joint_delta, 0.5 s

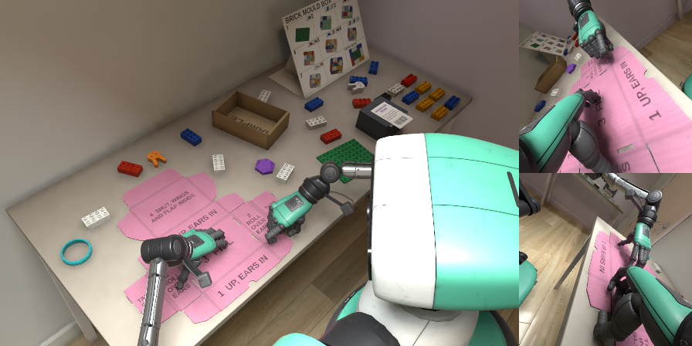R joints 32 65 -47 111 100 -48 -58, 402 -156 0, 4 18 -98, 20 96 19, 22, tips 16 21 106, 17 73 107, 6 43 74, -10 40 66, -22 39 59. L joints 45 33 -49 96 70 -67 -43, 478 45 3, 8 0 -100, -13 99 -1, 96, tips 15 29 113, 20 -122 114, 4 -124 113, -13 -122 111, -28 -117 92. Torso joints 243. Base. Camera 8 378 945, 46 -51 -73, -70 -71 5

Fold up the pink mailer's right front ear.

R506487496498492496506501t500500501i500501500m500500500r500500500l500500499 L500492489480491498496500t501492504i500505503m500503503r500500500l500499499 T499 B500500500
